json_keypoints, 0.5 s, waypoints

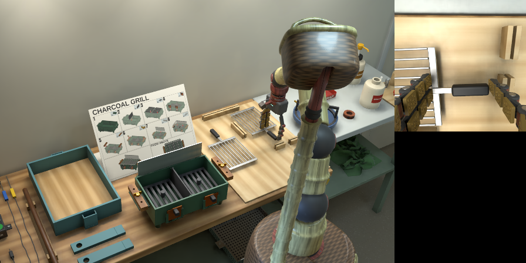R 511 -362 886, -1 0 -100, -99 11 1, 91. Base. Camera -554 1023 2216, 59 -52 -62, -63 -77 5
{"arm": {"points": [511.8, -362.3, 1006.3, 566.1, -367.9, 885.8, 455.3, -355.8, 886.8]}, "base": [0.0, 0.0, 0.000]}

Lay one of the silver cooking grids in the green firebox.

{"arm": {"points": [509.4, -360.8, 1030.8, 561.6, -366.1, 911.4, 460.2, -355.1, 910.2]}}
